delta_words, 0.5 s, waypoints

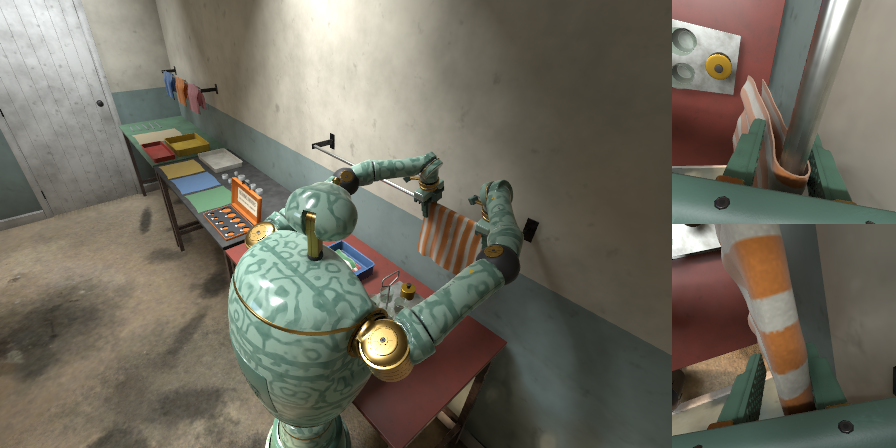R 517 653 899, 23 96 18, 74 -29 60, 35. L 364 651 1095, 22 96 19, 75 -29 60, 35. Base. Camera 1084, 1 55 84, 100 -2 0

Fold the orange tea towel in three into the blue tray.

R left 1 tipaway 0 close 1 L left 1 near 2 tipaway 0 B500500500
